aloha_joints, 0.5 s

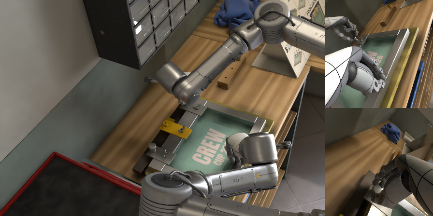R joints 84 42 -92 88 75 -103 152, 705 -244 900, 0 0 -100, 2 -100 0, 19, tips 15 32 134, 27 66 135, 7 69 135, -11 46 60. L joints 91 32 -109 134 25 -64 102, 435 -84 878, 1 0 -100, -74 67 -1, 0, tips 18 -44 133, 24 -57 134, 6 -59 134, -11 -61 131. Torso joints 687. Base. Camera 222 631 1926, 38 -57 -73, -88 -45 -11
[1.580, 0.551, -1.894, 2.335, 0.439, -1.114, 1.788, 0.00, 0.018, -0.044, 0.133, 0.024, -0.057, 0.134, 0.006, -0.059, 0.134, -0.011, -0.061, 0.131, 1.467, 0.735, -1.600, 1.539, 1.308, -1.801, 2.651, 0.18, 0.015, 0.032, 0.134, 0.027, 0.066, 0.135, 0.007, 0.069, 0.135, -0.011, 0.046, 0.060, 0.687, 0.000, 0.000, 0.000]

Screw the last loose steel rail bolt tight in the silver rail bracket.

[1.562, 0.546, -1.905, 2.321, 0.426, -1.110, 1.787, 0.02, 0.017, -0.042, 0.134, 0.025, -0.059, 0.135, 0.007, -0.060, 0.135, -0.011, -0.062, 0.131, 1.464, 0.798, -1.629, 1.660, 1.180, -1.707, 2.481, 0.42, 0.014, 0.020, 0.134, 0.025, 0.080, 0.135, 0.007, 0.080, 0.135, -0.011, 0.043, 0.068, 0.686, 0.000, 0.000, 0.000]
